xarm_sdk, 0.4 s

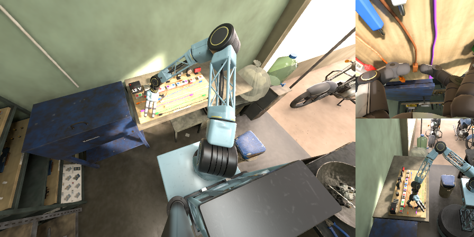R 682 216 23, 3 45 -89, -99 15 4, 19, tips 0 -22 157, 30 127 155, 0 21 160, -30 124 157. Camera 3 180 848, 49 -17 -86, -33 -94 0
arm.set_servo_cartesian([681.7, 216.5, 23.5, 177.3, 26.7, -99.6])
arm.set_gripper_position(108)
arm.move_thumb(0.0, -22.1, 156.6)
arm.move_index(30.3, 126.9, 154.8)
arm.move_middle(0.0, 20.6, 159.9)
arm.move_ring(-30.3, 124.4, 156.9)

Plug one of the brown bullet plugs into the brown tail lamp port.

arm.set_servo_cartesian([680.3, 216.5, 17.8, 178.6, 27.0, -99.0])
arm.set_gripper_position(49)
arm.move_thumb(0.0, -18.1, 157.5)
arm.move_index(30.3, 124.4, 156.8)
arm.move_middle(0.0, 13.1, 159.9)
arm.move_ring(-30.3, 124.4, 156.8)
